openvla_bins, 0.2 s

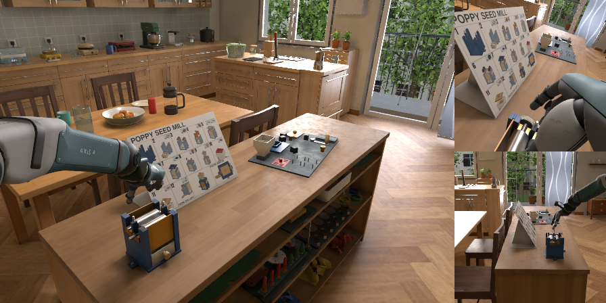R -228 113 879, -34 70 63, 65 -30 69, 53, tips 15 0 124, 15 93 125, 6 43 74. Base. Camera 1474, 1 -91 -42

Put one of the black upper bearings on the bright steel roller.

137 132 119 127 122 107 94 128 138 128 129 117 128 128 128 128 128 128 128
